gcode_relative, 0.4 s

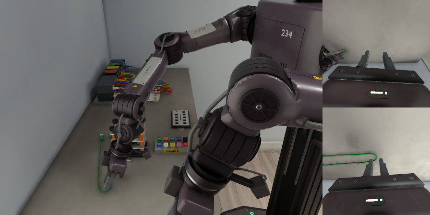R 653 -69 38, 40 -3 -91, 9 100 0, 18. L 555 294 249, 34 -17 -93, 47 88 1, 40. Base. Camera 653 575 640, -25 -85 -47, -95 30 -3

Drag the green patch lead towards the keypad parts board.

T1 G91 G1 X9.4 Y-2.2 Z-20.4 A-0.2 B-0.3 C-0.3 S17.7
